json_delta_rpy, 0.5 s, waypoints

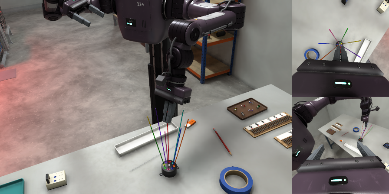R 393 -34 497, -18 86 -48, 98 20 -2, 110. L 597 407 262, 33 -6 -94, -18 -98 0, 2. Camera 1180 724 793, -69 -47 -55, -52 85 -7

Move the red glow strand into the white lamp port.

{"right": {"position": {"x": 0.2, "y": -0.5, "z": 0.1}, "rotation": {"roll": 0.1, "pitch": 0.0, "yaw": 0.0}}, "left": {"position": {"x": 0.1, "y": 0.0, "z": -4.0}, "rotation": {"roll": 0.3, "pitch": -0.6, "yaw": -0.4}, "grip": 0.00}}
